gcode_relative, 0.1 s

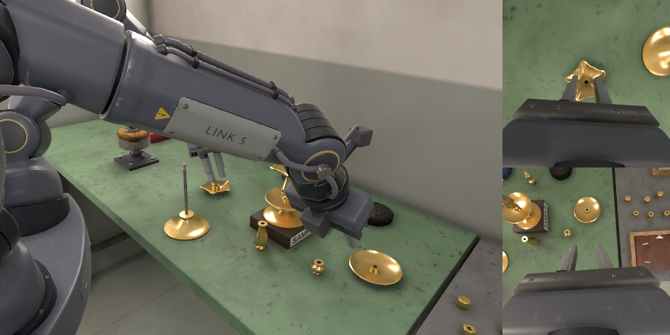R 575 -280 184, 50 26 -83, 44 -90 -1, 34. L 516 229 48, 18 -33 -93, -88 -48 1, 31. Base. Camera 272 -656 510, 33 84 -43, 94 -35 4

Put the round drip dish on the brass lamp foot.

T1 G91 G1 X18.5 Y7.9 Z-11.8 A-0.3 B0.7 C0.9 S34.5
T2 G91 G1 X0.0 Y0.0 Z0.0 A0.1 B-0.1 C-0.1 S30.8
